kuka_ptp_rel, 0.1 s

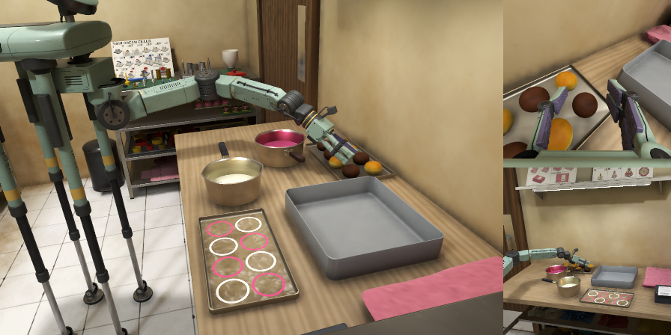R joints -28 99 99 70 -84 -30 151, 1026 -174 80, 72 -42 -56, -44 -89 12, 67. Torso joints 595. Base. Camera 780 -1249 556, -5 90 -43, 100 3 -5

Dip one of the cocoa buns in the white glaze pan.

PTP_REL {A1 0.36, A2 -0.93, A3 0.31, A4 -0.53, A5 0.81, A6 0.56, A7 -0.11}
